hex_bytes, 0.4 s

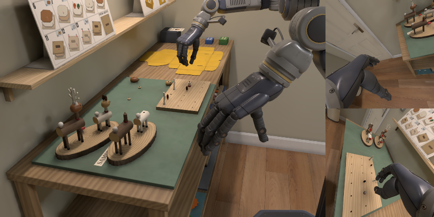R 91 426 1252, -6 100 -5, -79 -8 -61, 17, tips 15 31 124, 24 64 126, 7 63 125, -10 40 66, -21 39 59. L 123 332 513, 0 100 0, 99 0 12, 96, tips 15 12 123, 21 -106 124, 4 -106 125, -13 -107 122, -28 -104 102. Base. Camera 565, -2 45 89, 100 3 0

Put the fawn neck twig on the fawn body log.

7C973EB15800800800D048008008008008008008008008008008008008008008008058007FF800800800000800800800800800800800800800800800800800800800800800800
